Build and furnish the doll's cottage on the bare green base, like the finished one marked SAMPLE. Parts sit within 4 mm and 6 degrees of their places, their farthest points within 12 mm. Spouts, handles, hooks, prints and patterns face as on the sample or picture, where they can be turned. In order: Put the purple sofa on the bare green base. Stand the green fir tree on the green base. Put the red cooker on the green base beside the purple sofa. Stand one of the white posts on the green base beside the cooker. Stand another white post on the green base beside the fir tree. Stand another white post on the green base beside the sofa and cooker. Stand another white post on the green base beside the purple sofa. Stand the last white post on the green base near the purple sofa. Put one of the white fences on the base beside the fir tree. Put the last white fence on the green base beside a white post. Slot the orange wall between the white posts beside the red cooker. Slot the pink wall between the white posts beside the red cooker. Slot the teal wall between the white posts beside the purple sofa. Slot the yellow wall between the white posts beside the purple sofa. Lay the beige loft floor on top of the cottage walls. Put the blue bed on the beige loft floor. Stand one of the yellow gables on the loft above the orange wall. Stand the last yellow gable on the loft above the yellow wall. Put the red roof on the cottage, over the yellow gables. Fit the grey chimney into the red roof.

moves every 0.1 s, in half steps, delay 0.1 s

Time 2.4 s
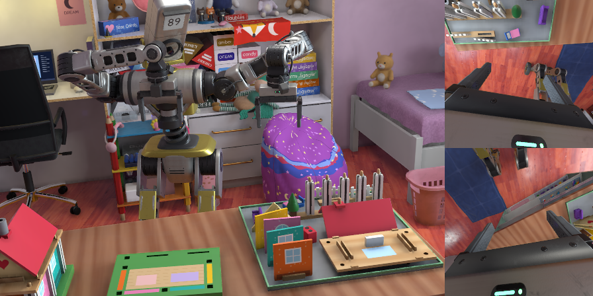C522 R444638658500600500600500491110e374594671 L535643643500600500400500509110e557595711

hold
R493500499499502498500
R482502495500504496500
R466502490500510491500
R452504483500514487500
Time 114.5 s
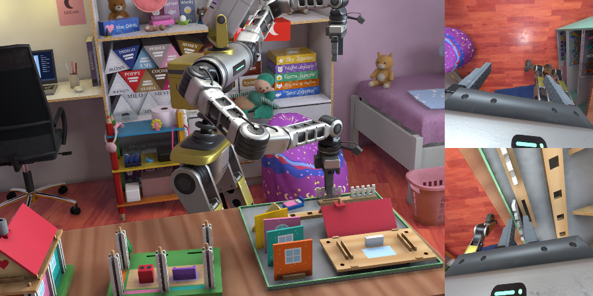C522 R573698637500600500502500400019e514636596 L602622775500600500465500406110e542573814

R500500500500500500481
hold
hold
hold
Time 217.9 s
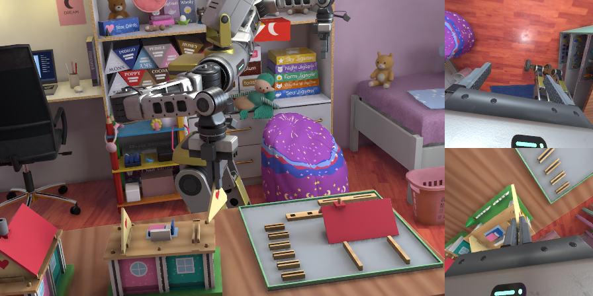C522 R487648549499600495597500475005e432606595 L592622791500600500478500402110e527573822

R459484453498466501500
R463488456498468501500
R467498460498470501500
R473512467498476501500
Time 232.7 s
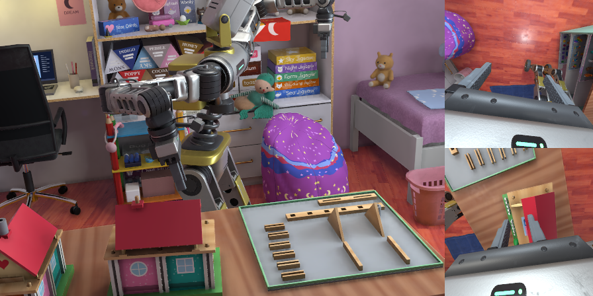C522 R475645548520598501508500400037e423603605 L592622791500600500478500402110e527573822

R592528542500498504500
R592528542
R590530543501498502500
R591530545500498504500
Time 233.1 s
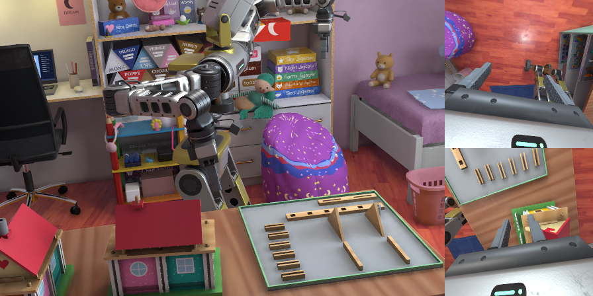C522 R495651557518598501509500400037e429603598 L592622791500600500478500402110e527573822

R593528544e551506455
R592528542500500504500
R592528542500498504500
R590528543
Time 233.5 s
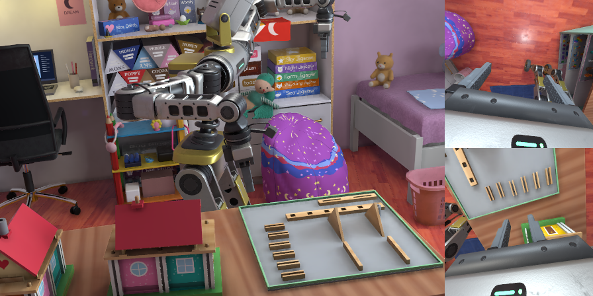C522 R515658567514599502510500401037e441604588 L592621791500600500478500402110e527573822

R590528543499498503500
R592528542499498503500
R593528544500498504500
R592528542500500504500
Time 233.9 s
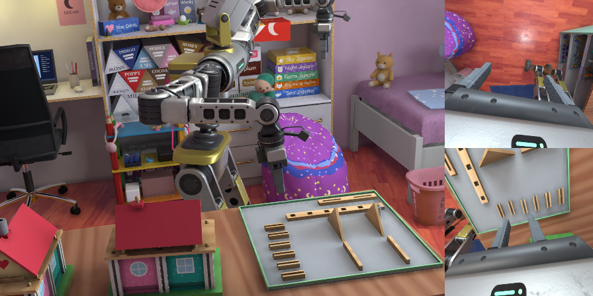C522 R533663575512599501512500401037e455605582 L592622791500600500478500402110e527573822

R590528543499500503500
R590528543499498503500
R592528542499498503500
R593528544500498504500
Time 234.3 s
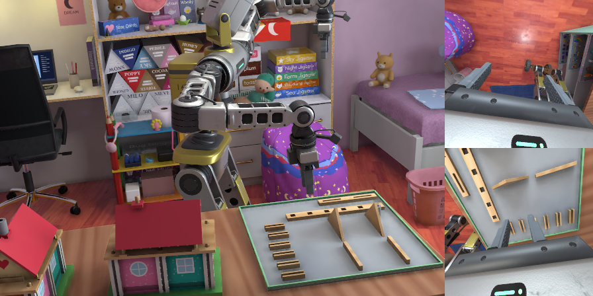C522 R555670586508600501513500401037e483611577 L592622791500600500478500402110e527573822

R591528545500498504500
R590528543497498504500
R592528542497498504500
R593528544499498503500
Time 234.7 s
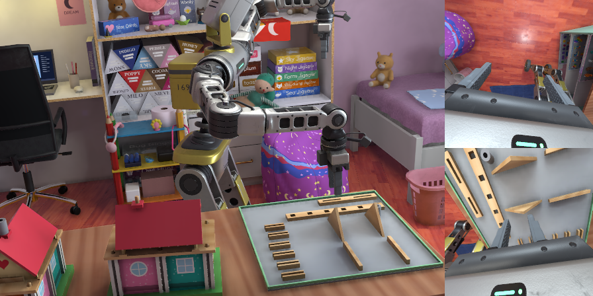C522 R573676594504600501514500401037e500615580 L592622791500600500478500402110e527573822

R592528542499498503500
R587528542499498503500
R584530539499498503500
R569538531
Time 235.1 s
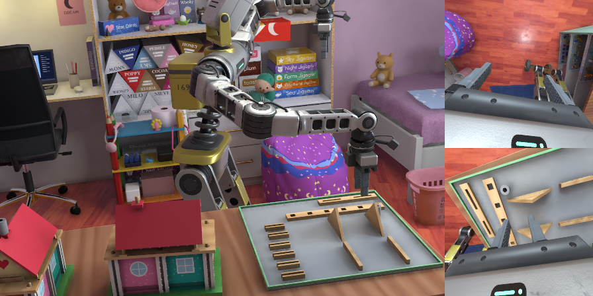C522 R595683605501600500515500401037e526621594 L592622791500600500478500402110e527573822

R551546522
R528542513500500500500
R513534505
R504520500
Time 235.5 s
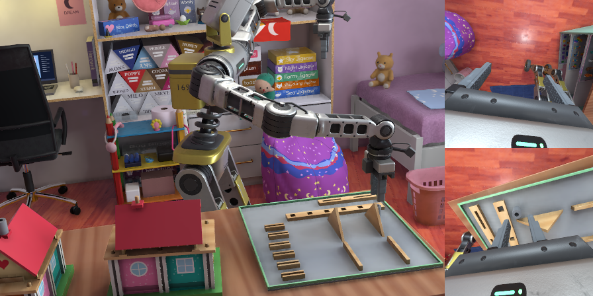C522 R605692609500600500515500401037e534625602 L592622791500600500478500402110e527573822

R502510499
hold
hold
hold
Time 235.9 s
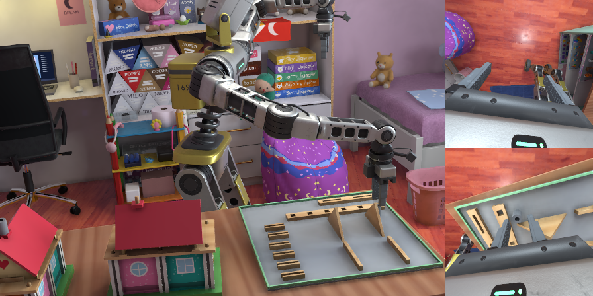C522 R605694609500600500515500401037e534625603 L592622791500600500478500402110e527573822

R497506504500498500500
R495516507
R496526506
R499530503
R500526500
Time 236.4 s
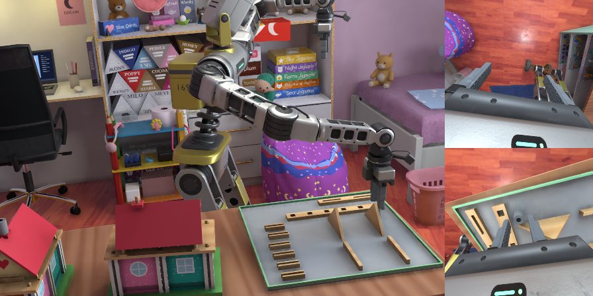C522 R604698610500600500516500401037e534627604 L592622791500600500478500402110e527573822

R499518498
R500508500
hold
R500500500
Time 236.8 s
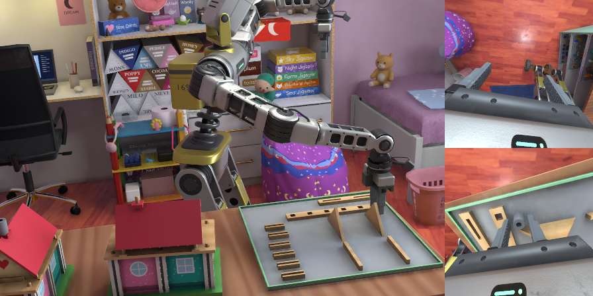C522 R604701610500600500516500401037e535629604 L592622791500600500478500402110e527573822

R500500500498500501463
hold
R500500500500500500500
hold
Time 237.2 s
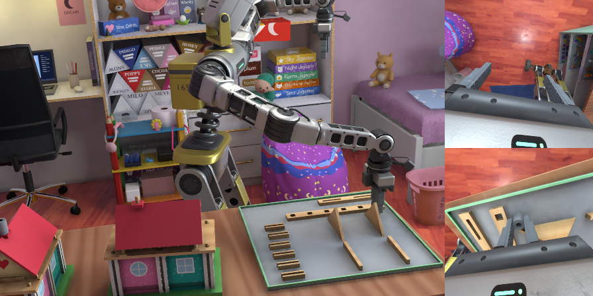C522 R604701610500600500516500401022e535628605 L592622791500600500478500402110e527573822

hold
hold
R500484500
R497464499
R491446495
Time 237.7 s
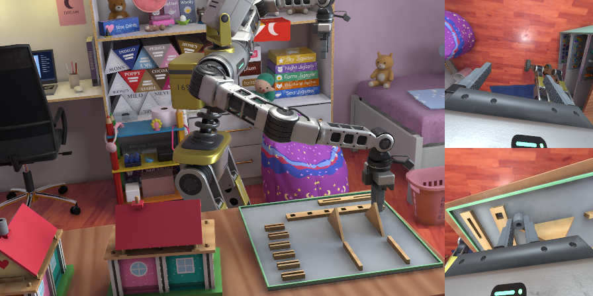C522 R604697610500600500516500401022e534627603 L592622791500600500478500402110e527573822

R477440489
R454440478e456464446
R431446467500502500500
R415456459
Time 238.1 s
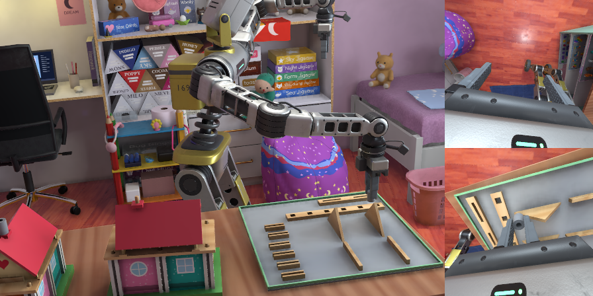C522 R595685606501600499516499401022e524620592 L592622791500600500478500402110e527574822

R410462457
R407466456501502502500
R407466456
R405468455501502502500
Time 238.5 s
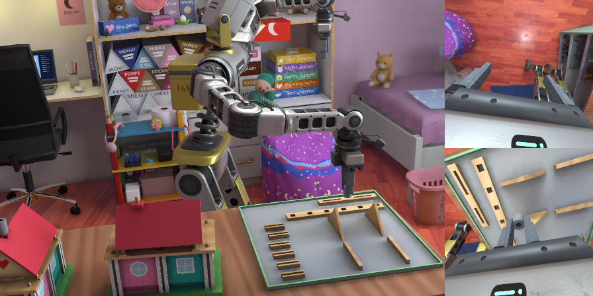C522 R575677596500600499515499401022e504615581 L592622791500600500478500402110e527573822

R405468455
R407466454
R407466456501502502500
R407468456
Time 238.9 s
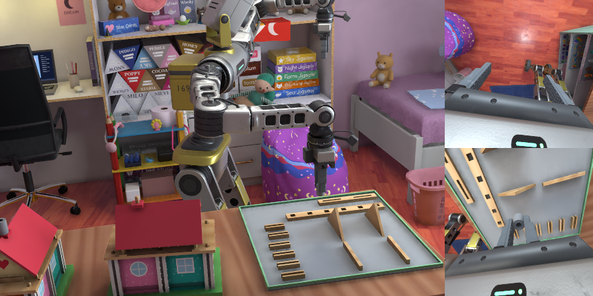C522 R554669586500600500513500401022e483611577 L592622791500600500478500402110e527573822

R407468454500502500500
R407466454
R407466456
R409466455501502502500
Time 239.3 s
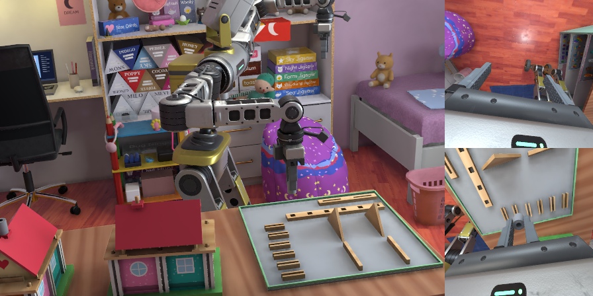C522 R534662577501600500513500401022e461607579 L592622791500600500478500402110e527573822

R409468455e417494527
R407468456500502500500
R407468456
R407466456
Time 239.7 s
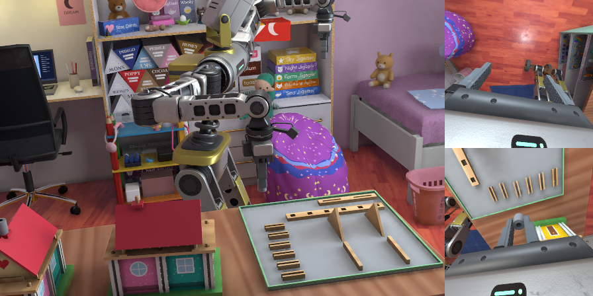C522 R514655567501600500511500401022e444605587 L592622791500600500478500402110e527573822

R407466456501502502500
R408466453
R407468454
R407468456498502501500
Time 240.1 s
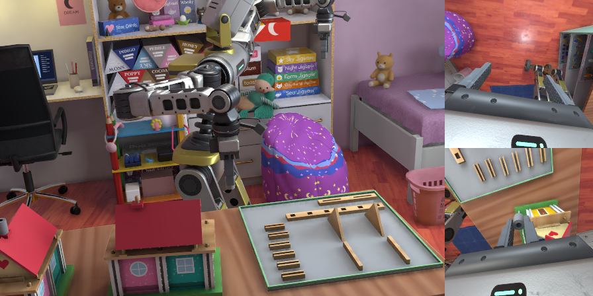C522 R496648558500600500510500401022e435604593 L592622791500600500478500402110e527573822

R407466456e466476535
R407466456501502502500e472460534
R408466453500502500500e483464524
R408466453498502501500e486484518
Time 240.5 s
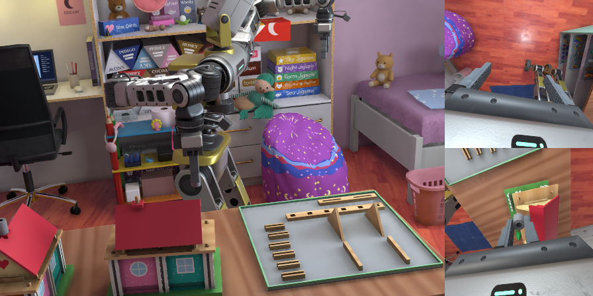C522 R475641549500600500509500400022e427599600 L592622791500600500478500402110e527573822

R407468456
R410468457500502500500e499476507
R414472460e504466505
R427482464
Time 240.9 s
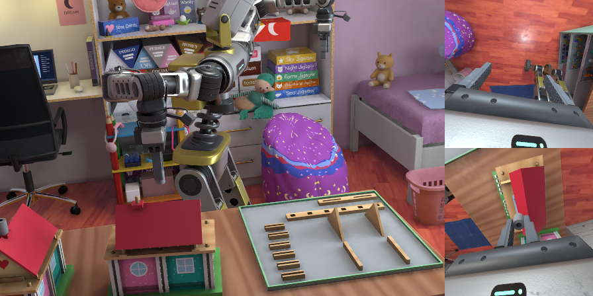C522 R453633538501600501507500400022e426593603 L592622791500600500478500402110e527573822

R439496470
R461514479499502503500
R481526489
R495522498
